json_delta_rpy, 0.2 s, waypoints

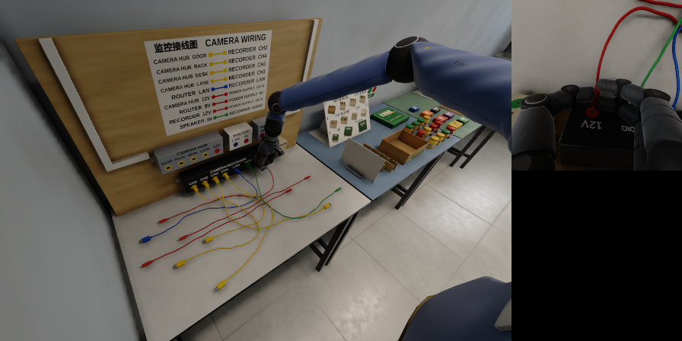R 861 -474 61, 11 0 -99, 5 100 0, 1, tips 0 -14 160, 15 9 160, -15 11 162. Base. Camera 288 185 822, 51 -53 -68, -68 -73 6

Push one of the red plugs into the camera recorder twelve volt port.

{"arm": {"position": {"x": 4.4, "y": -1.5, "z": -0.7}, "rotation": {"roll": -0.4, "pitch": 0.7, "yaw": -0.5}, "grip": 0.00, "thumb": {"thumb_x": 0.0, "thumb_y": 15.2, "thumb_z": -10.2}, "index": {"index_x": 0.0, "index_y": -10.9, "index_z": -6.2}, "middle": {"middle_x": 0.0, "middle_y": -15.3, "middle_z": -8.7}}}
